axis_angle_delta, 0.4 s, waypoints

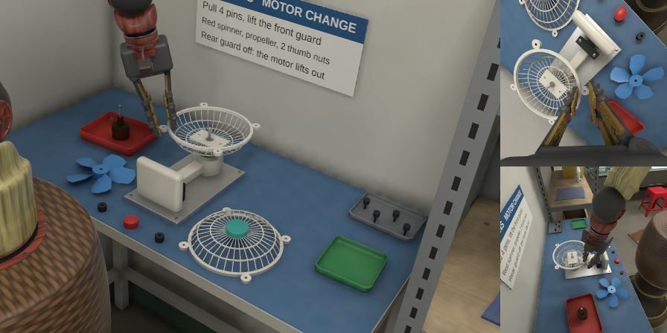R 498 173 933, 19 -12 -97, -81 54 -23, 21. Base. Camera -216 -705 1565, 63 56 -54, 70 -71 9

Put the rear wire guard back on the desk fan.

position: -0.1 0.1 -0.4; rotation: -0.72 -0.67 -0.20 0.2; gripper: 0.0
base: 0.0 0.0 0.0
